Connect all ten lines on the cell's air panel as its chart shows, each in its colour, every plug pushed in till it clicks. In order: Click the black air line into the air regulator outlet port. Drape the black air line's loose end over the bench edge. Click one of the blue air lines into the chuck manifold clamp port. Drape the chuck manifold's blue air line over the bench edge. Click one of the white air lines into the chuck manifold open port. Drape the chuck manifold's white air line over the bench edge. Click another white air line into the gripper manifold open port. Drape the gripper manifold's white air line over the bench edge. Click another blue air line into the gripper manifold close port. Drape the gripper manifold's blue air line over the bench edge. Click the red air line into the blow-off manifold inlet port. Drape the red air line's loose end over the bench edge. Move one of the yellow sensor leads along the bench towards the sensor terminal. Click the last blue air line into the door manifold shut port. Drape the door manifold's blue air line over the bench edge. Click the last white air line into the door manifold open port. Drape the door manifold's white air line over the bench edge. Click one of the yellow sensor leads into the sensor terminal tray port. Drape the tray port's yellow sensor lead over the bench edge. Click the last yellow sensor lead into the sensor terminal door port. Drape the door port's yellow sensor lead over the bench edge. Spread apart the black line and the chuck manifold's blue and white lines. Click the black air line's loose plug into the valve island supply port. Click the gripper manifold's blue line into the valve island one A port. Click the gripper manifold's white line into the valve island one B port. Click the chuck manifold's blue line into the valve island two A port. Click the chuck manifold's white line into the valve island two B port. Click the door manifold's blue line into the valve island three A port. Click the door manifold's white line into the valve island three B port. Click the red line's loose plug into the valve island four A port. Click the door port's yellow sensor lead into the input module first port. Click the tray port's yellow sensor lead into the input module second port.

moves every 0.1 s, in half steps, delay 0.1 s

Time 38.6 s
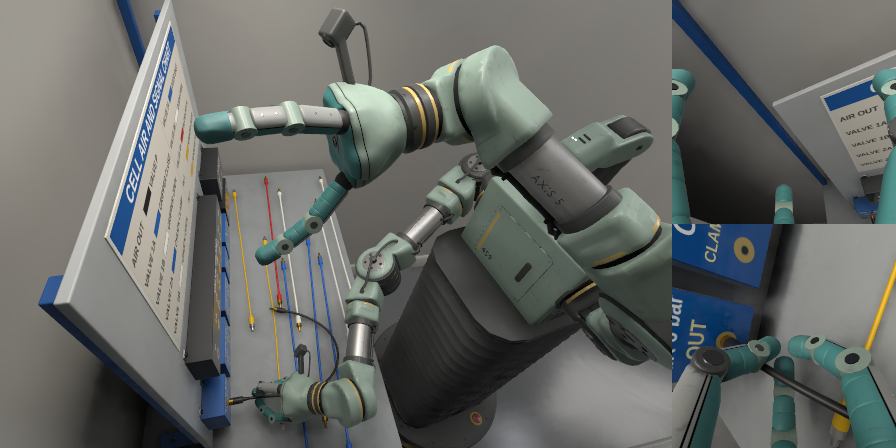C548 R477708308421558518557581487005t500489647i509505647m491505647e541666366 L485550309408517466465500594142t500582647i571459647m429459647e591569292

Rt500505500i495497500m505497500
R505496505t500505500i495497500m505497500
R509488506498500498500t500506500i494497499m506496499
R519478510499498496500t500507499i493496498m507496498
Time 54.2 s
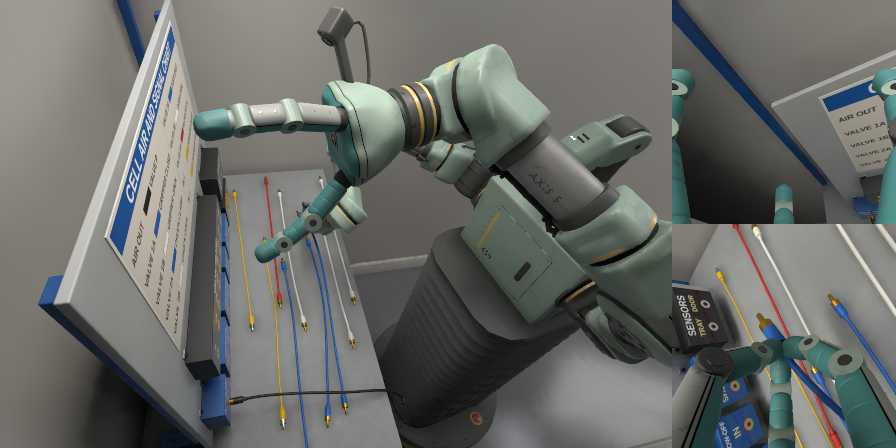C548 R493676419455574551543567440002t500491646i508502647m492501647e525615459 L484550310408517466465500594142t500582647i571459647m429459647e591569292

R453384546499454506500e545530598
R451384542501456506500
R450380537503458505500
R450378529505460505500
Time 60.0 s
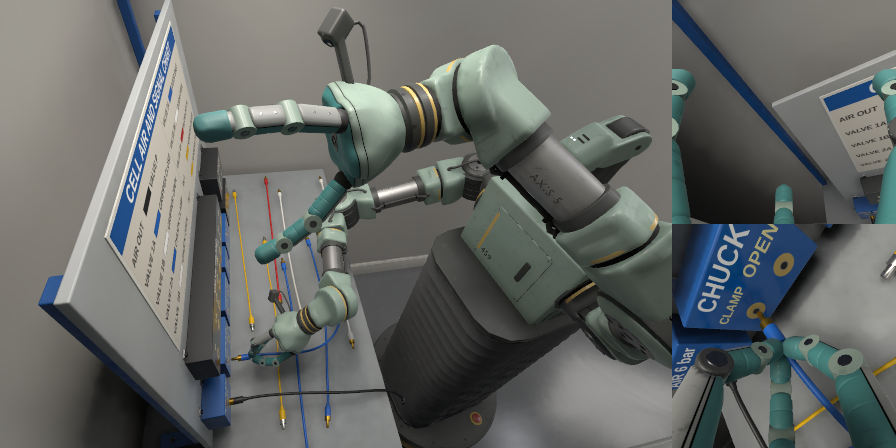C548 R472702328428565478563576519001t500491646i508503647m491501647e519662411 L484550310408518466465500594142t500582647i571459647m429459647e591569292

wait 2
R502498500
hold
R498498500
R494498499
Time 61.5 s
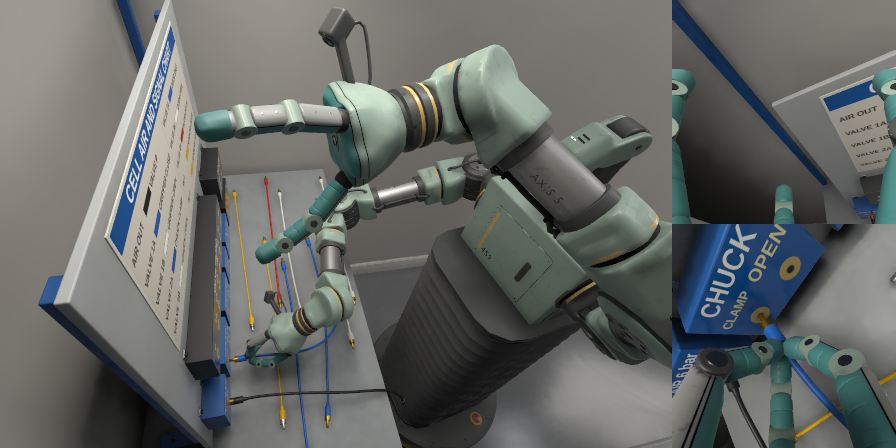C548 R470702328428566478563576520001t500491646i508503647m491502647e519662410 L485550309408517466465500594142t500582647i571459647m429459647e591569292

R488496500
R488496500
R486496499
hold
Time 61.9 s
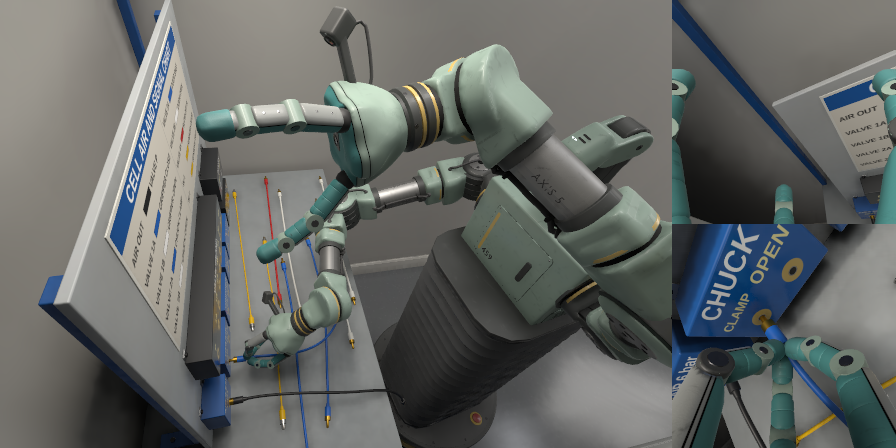C548 R468702328428566478563575520001t500492645i508504647m491503647e519661410 L485550309408517466465500594142t500582647i571459647m429459647e591570292

hold
hold
R493498503
hold
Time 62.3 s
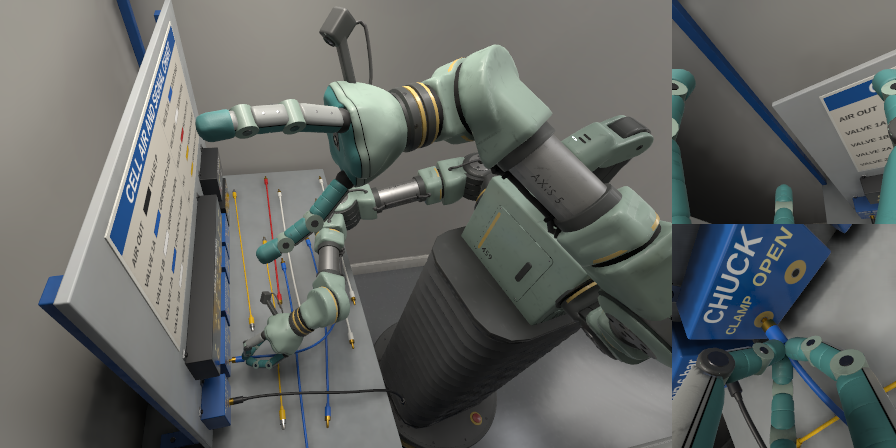C548 R468702327428566478563575520002t500493645i508505647m491504647e519661410 L485550309408517466465500594142t500582647i571459647m429459647e590570292

hold
R496498501t500501499i492495496m508497496
R498498502t500497500i498499498m502500498
R502498502t500492501i504502499m496504499
R504498503500500502500t500491502i506503500m494505500
R506500503498502510500i506503500
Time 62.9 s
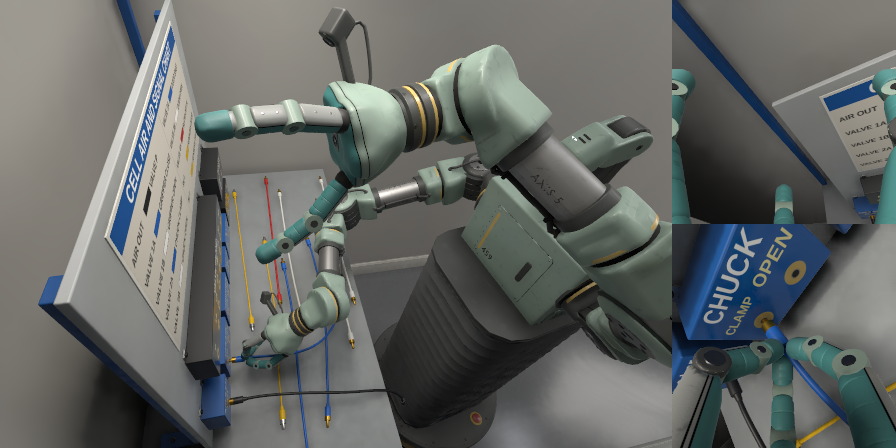C548 R468702327428565478563576520009t500487646i510506646m489505646e519661410 L484550309408518466465500594142t500582647i571459647m429459647e590570292

R506502501494502519500m496504500
R506504501492504531500i502501500m499501500
R504504501491506539500
R504506501488506544500
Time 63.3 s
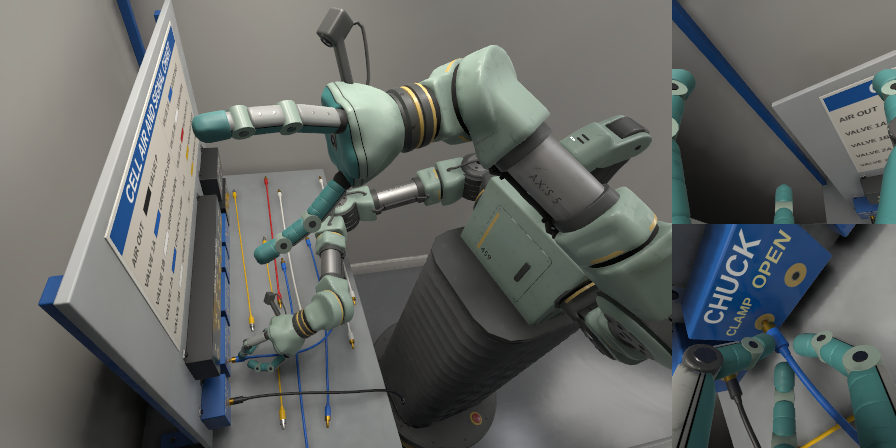C548 R468702328420556478553583516019t500483647i515509647m485509646e520666411 L484550309408517466465500594142t500582647i571459647m429459647e591569292

R504506501487508546500
R504508501487506548500
R504506499487508546500
R502504500490506541500
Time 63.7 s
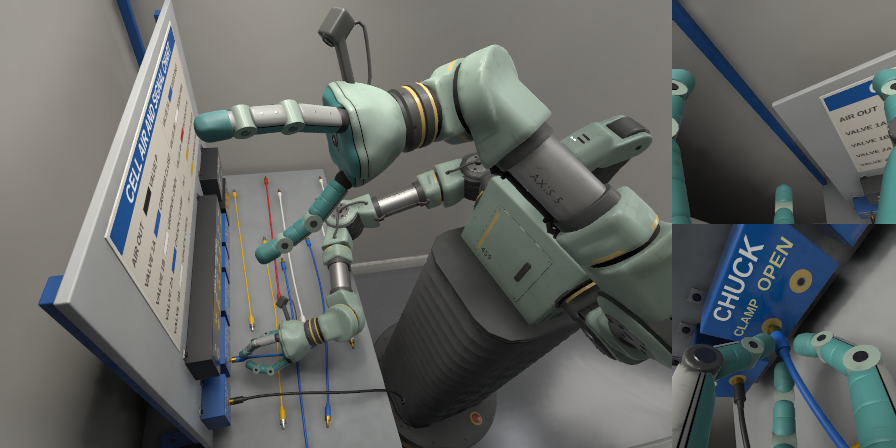C548 R468703328407530478529595508019t500483647i515509647m485509646e524676410 L484550309408517466465500594142t500582647i571459647m429459647e591569292

R504502499492504533500
R502500500494502521500
hold
hold
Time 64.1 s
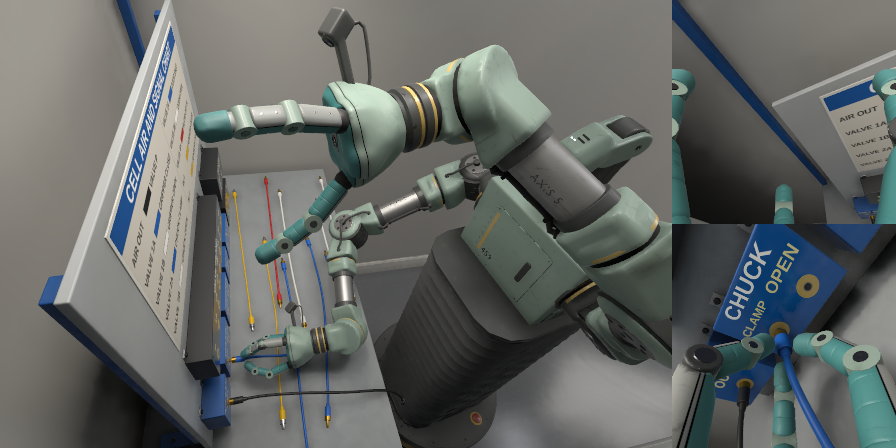C548 R468704328403512480512599502019t500483647i515509647m485509646e527680408 L485550309408517466465500594142t500582647i571459647m429459647e591569292

R502496500500500500500t500505500i496498500m503498500
Rt500506500m504497500
Rt500506500i496497500m504497500
Rt500506500i495497500m504497500
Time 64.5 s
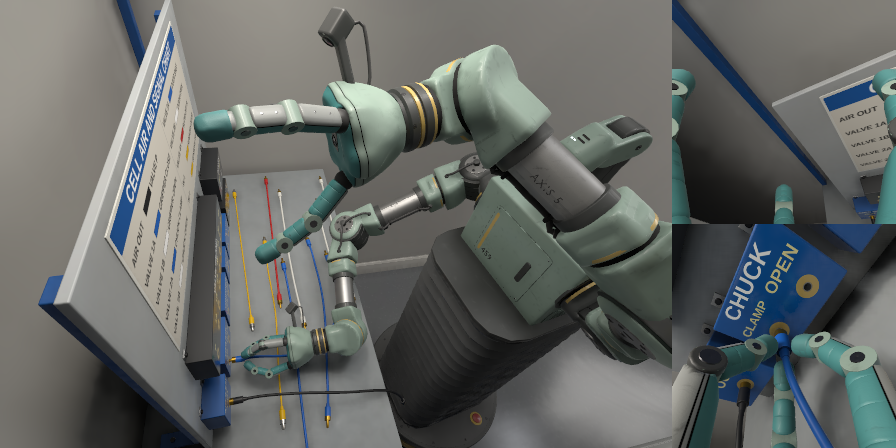C548 R467704327403511480511599502011t500488647i512507647m488507647e527680408 L484550309408517466465500594142t500582647i571459647m429459647e591569292

Rt500506500m505498500
Rt500500499i495497500m500500499
R502498502t500508496i491495495m509495495
Rt500509496m510494495
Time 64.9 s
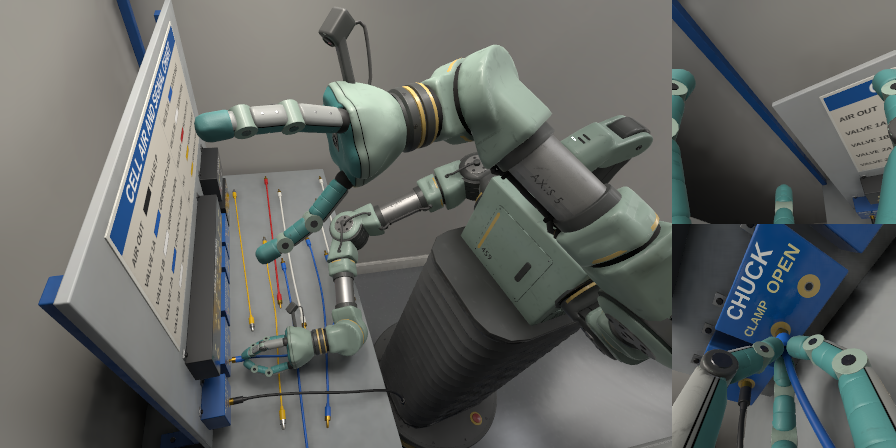C548 R468703327403511480511599502006t500490647i509505648m489506647e527680408 L485550309408517466465500594142t500582647i571459647m429459647e591569292

Ri491495495
R498496502t500507497i491495495m511494495
R492494500t500508496i490494494m512493494
R488492500t500509495i489493493m513493493
R486494501i488493492m514492492
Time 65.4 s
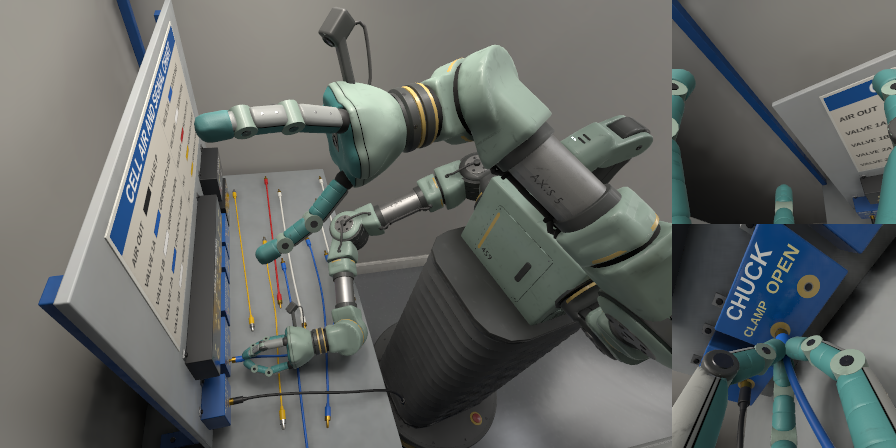C548 R468703327403511479511599502003t500493647i508505647m490506647e526680408 L485550309408517466465500594142t500582647i571459647m429459647e591569292

R482494501t500510495i487492492m515491492
R479496502t500511494i486492491m516491491
R477496502t500512494i485491490m517490490
R475496501t500512493i484491489m518490489
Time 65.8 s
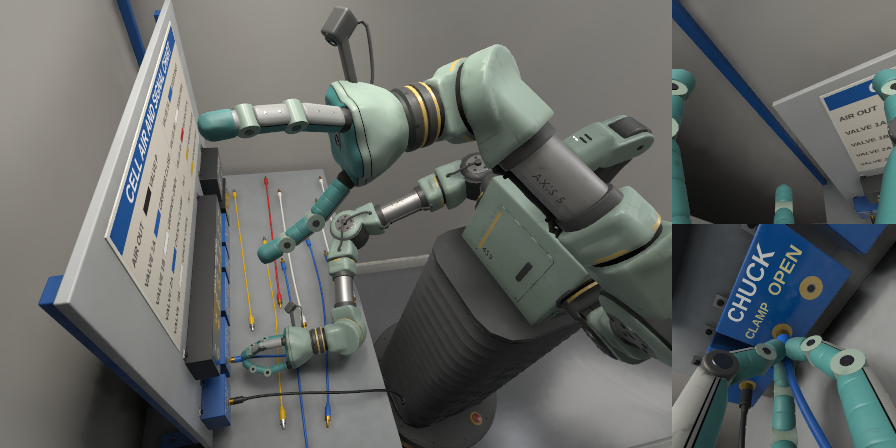C548 R467703327403512479511599502002t500494646i508505647m490506647e526679408 L485550310408517466465500594142t500582647i571459647m429459647e590570292

R471496501t500513493i483490489m519489489
R473496501t500514492i482490488m520488488
Rt500511494i486492491m516491491
Rt500506497i491495495m510494495
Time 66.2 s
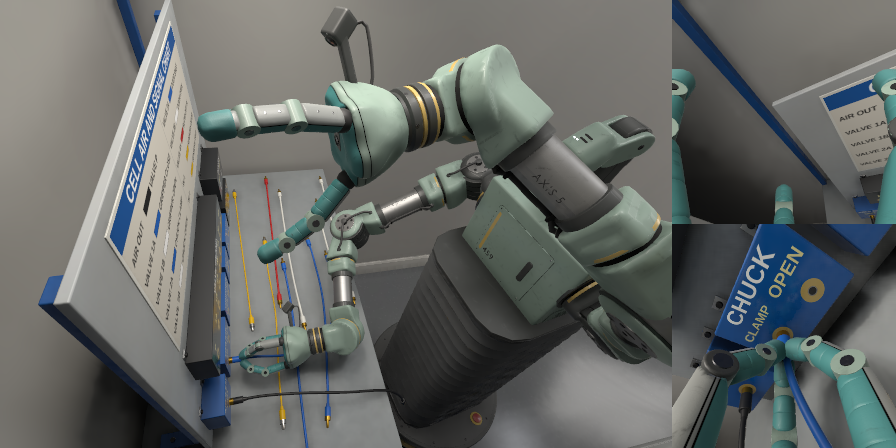C548 R466703327403512479512599502002t500494646i508505646m490506647e526678407 L485550310408517466465500594142t500582647i571459647m429459647e590570292

Rt500505498i493496497m509494496
hold
hold
R485498503
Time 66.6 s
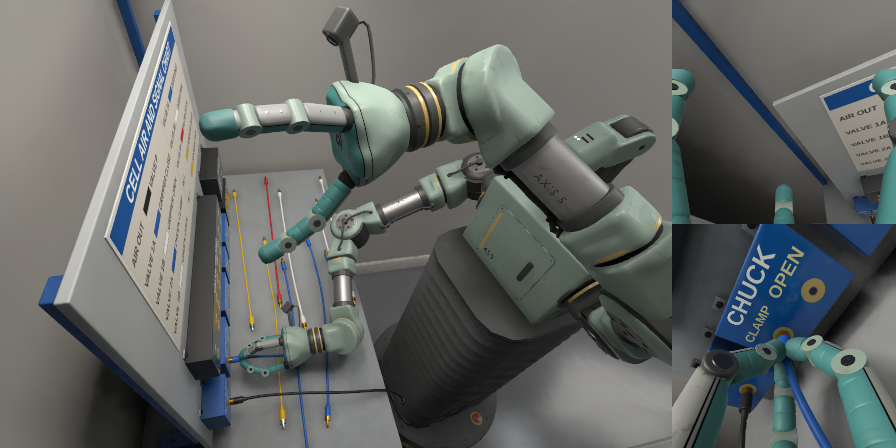C548 R466703327403512479512599502003t500494646i508505646m490507647e526678407 L485550310408517466465500594142t500582647i571459647m429459647e590570292

R493498503m509494496
R495500503t500501499i496498498m505496497
R497500504t500493500i503502499m499500499
R499498504t500488500i507505500m495503500
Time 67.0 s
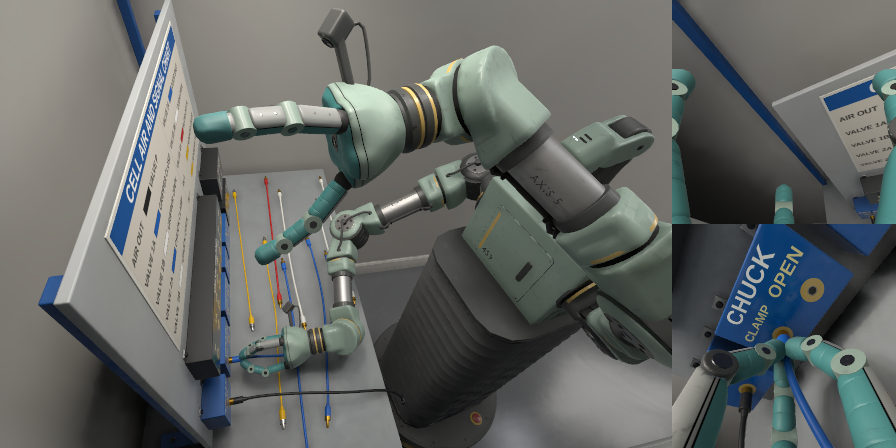C548 R466703327403512479511599502005t500492646i509504646m489506646e526679407 L484550309408518466465500594142t500582647i571459647m429459647e590570292

R502498502t500488501i508505501m494504500
Rt500492501i506504501m494504501
Rt500498500
Ri501500500m499501500
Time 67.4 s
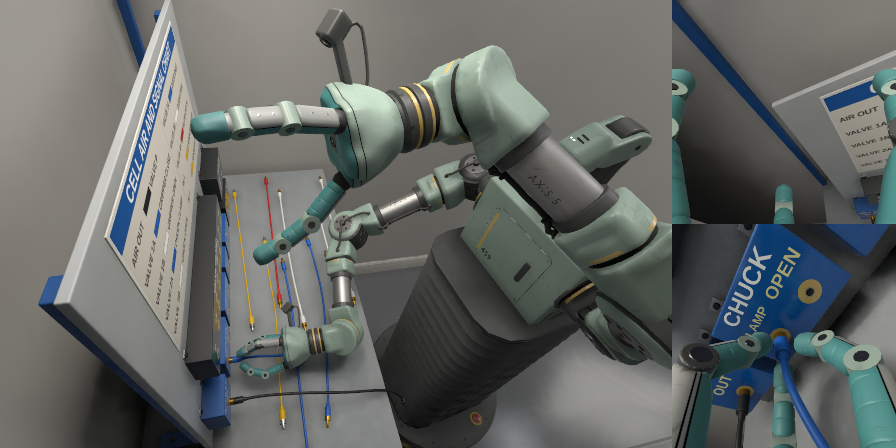C548 R465703327403511480511599502023t500480647i516510647m483510647e526679408 L484550309408517466465500594142t500582647i571459647m429459647e591569292

R504496501m501500500
hold
hold
R506498501501506494500
R510498502500510488500e503498482
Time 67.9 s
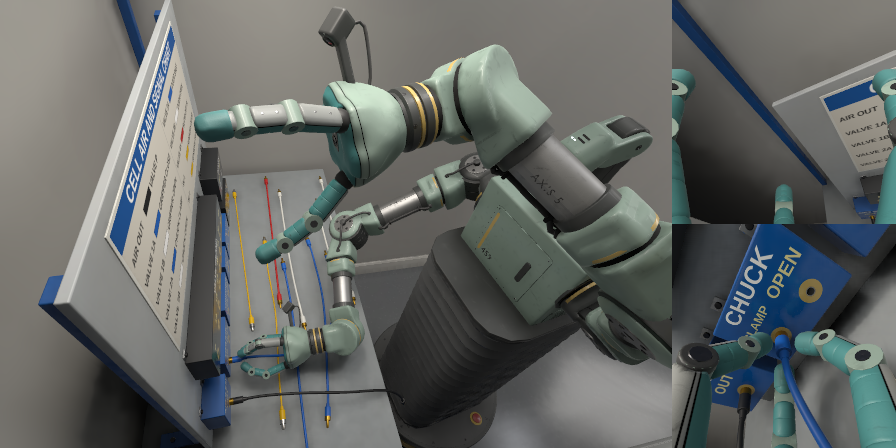C548 R466703327403512480511599502023t500481646i517509647m483510647e526679407 L485550309408517466465500594142t500582647i571459647m429459647e591569292

R516500501500518480500e507502473
R518500501499522473500
R520502504500528467500
R517504505500528465500
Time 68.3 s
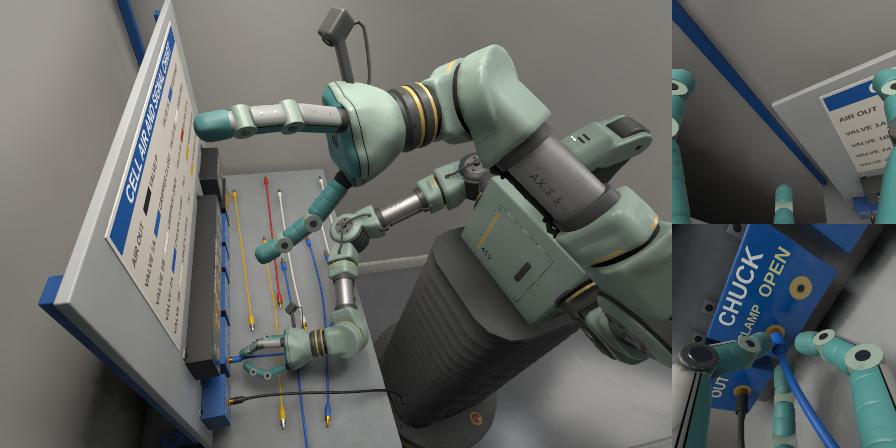C548 R468704328403524490524597500022t500481646i517509647m484510647e528681403 L485550309408518466465500594142t500582647i571459647m429459647e591570292

R515506505500528465500
R513506505500528465500
R513506505498530465500
R513506507498528467500
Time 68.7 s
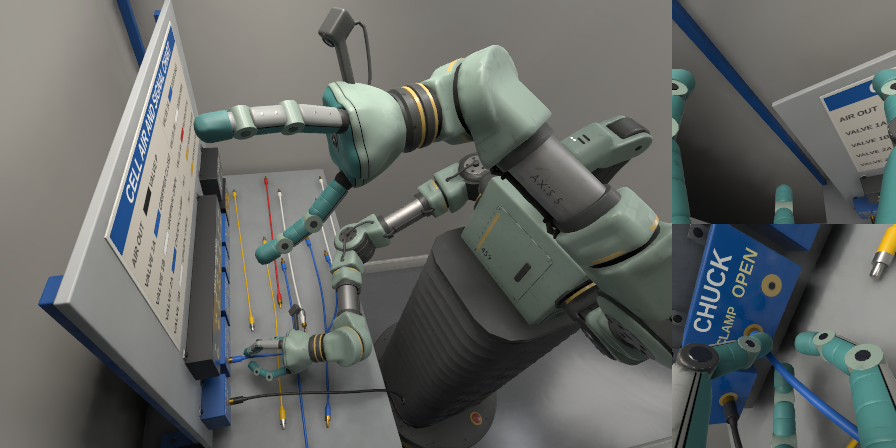C548 R470706329410544506543590495022t500481646i517509647m484510647e532682394 L485550309408517466465500594142t500582647i571459647m429459647e591570292

R511506506499524471500
R509504506500518478500
hold
hold
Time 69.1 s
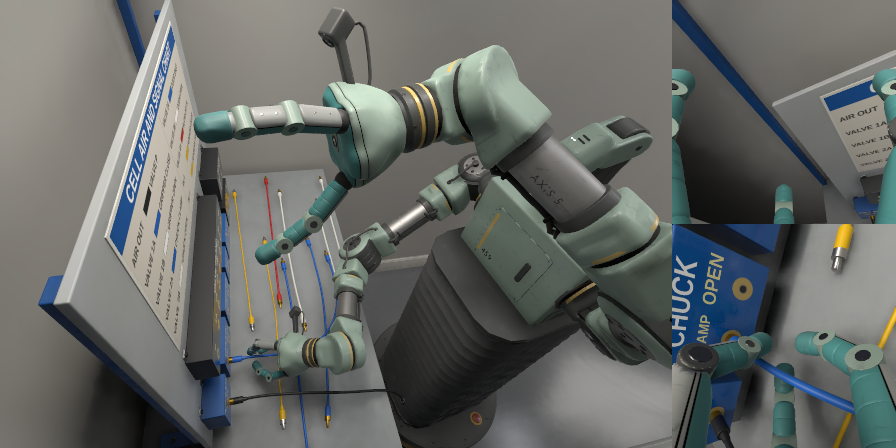C548 R472708330420558517557582487022t500481646i517509647m484510647e534682388 L485550309408517466465500594142t500582647i571459647m429459647e591569292

R502496502500502500500
Rt500504500i496498500m504497500
Rt500505500i495498500m505497500
R502496502500500500500t500505500i495497500m505497500
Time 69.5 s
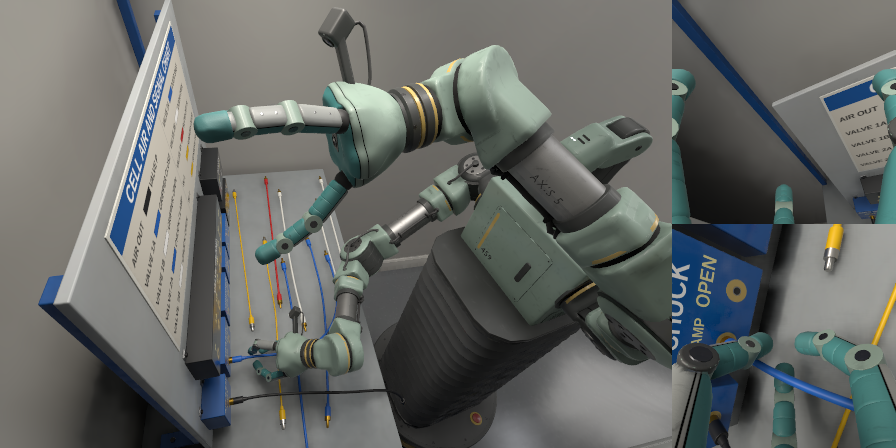C548 R472708330421559518557581487018t500483646i515508647m485509647e534682388 L485550309408517466465500594142t500582647i571459647m429459647e591569292

Rt500505500i495497500m505497500
Rt500505500i495497500m505497500
Rt500505500i495497499m505497499
Rt500505500i495497499m506497499
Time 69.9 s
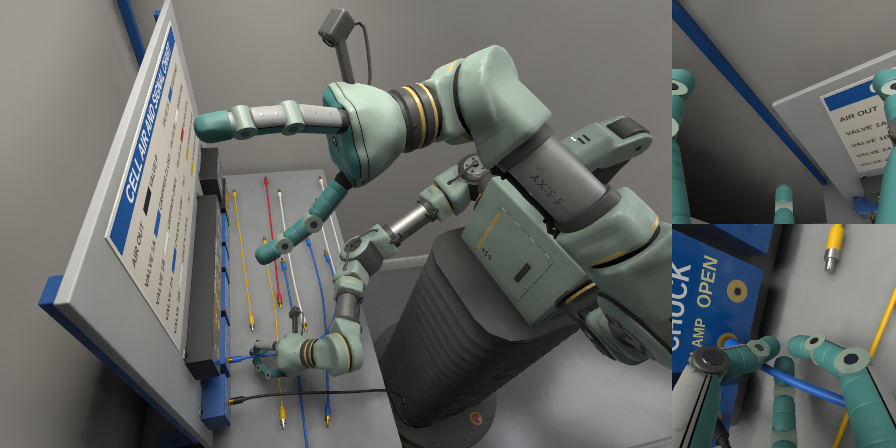C548 R472708330421559518557581487005t500489647i509505647m491505647e534682388 L485550309408517466465500594142t500582647i571459647m429459647e591570292

Rt500505500i495497500m505497500
R504498501t500505500m505497500
Rt500506499i494497499m506496499e487476502
Rt500508499i493496498m506496498e475458503
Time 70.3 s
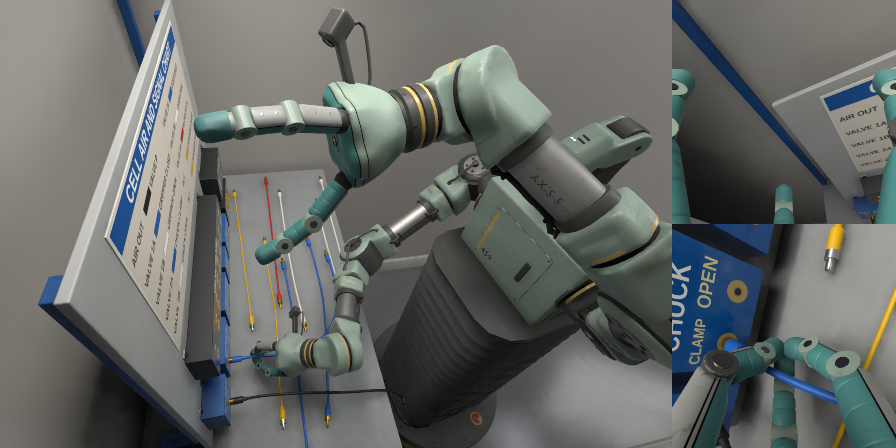C548 R472708330421559518557581487000t500492648i507504648m494504649e534681388 L485550309408517466465500594142t500582647i571459647m429459647e591569292

Rt500508496i490495494m510494494e466442506
Rt500521487i475486481m526485481e469442504
Rt500533475i461478462m539477461e471438501
Rt500540466i455474446m545474445e474434497
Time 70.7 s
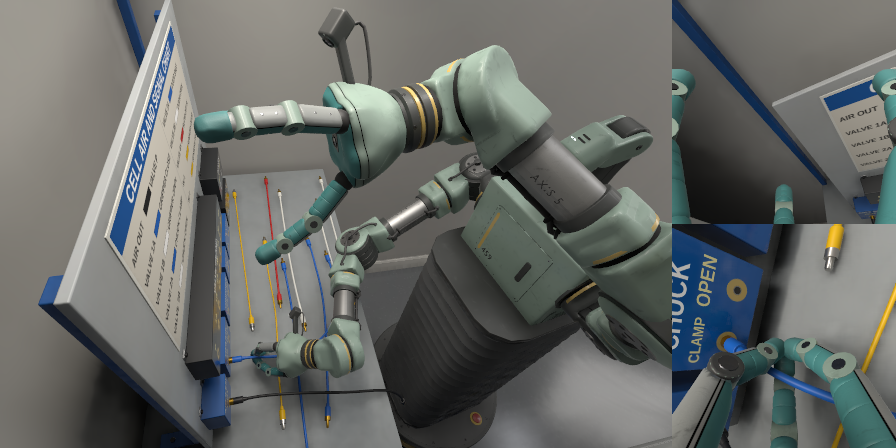C548 R472708330421558518557581487000t500494648i506503648m495503649e529672389 L484550309408517466465500594142t500582647i571459647m429459647e591569292

Re477432494
Re481432490
Rm544474445e485430485
Re489430482
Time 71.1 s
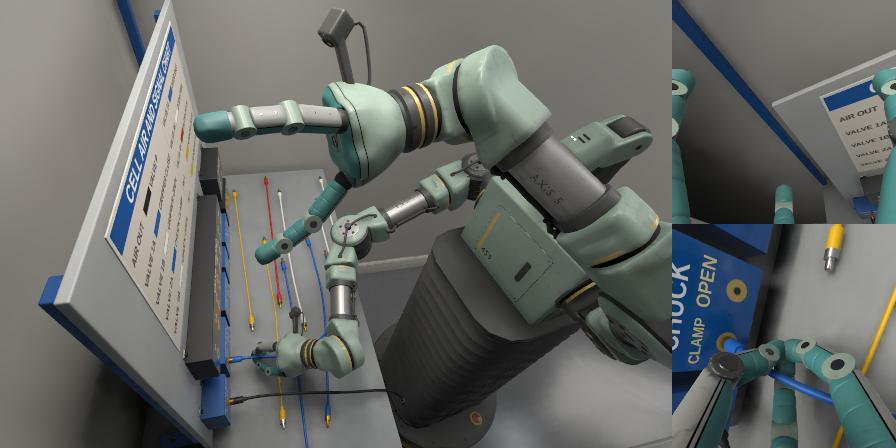C548 R472708330421558518557581487000t500495647i505503648m495503648e525660388 L484550309408517466465500594142t500582647i571459647m429459647e591569292

Re494432478
Re499434473
R506490503e500442478
R513482507500502498500e500456488
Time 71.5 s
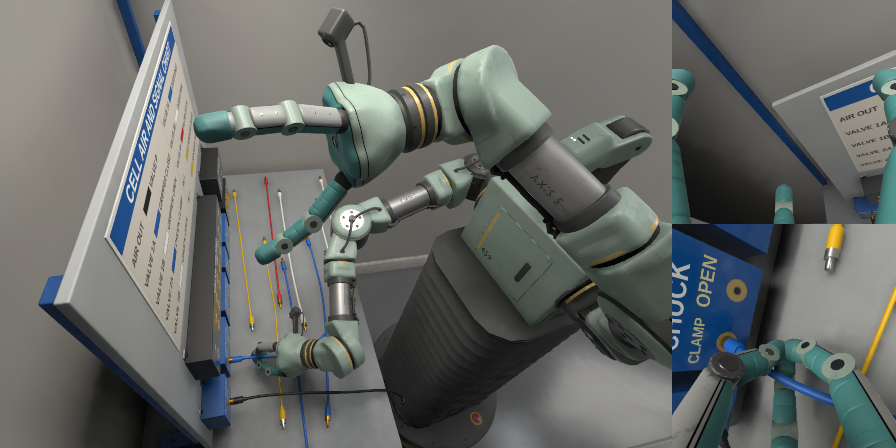C548 R472708330421558518557581487000t500495647i505503648m495503648e524648385 L484550309408517466465500594142t500582647i571459647m429459647e591569292

R525466509501504494500
R540446514501506492500
R554424518500508490500
R569406523502508490500
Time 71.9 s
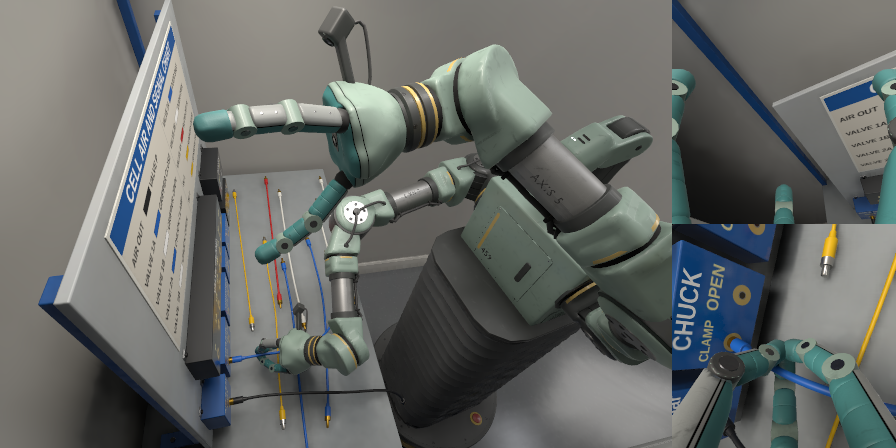C548 R476702332423561520559580486000t500495647i505503648m495504648e523639386 L484550309408517466465500594142t500582647i571459647m429459647e591569292

R576392527502510488500t500538467
R582388528502512488500
R582386528503512486500
R585386526503512486500
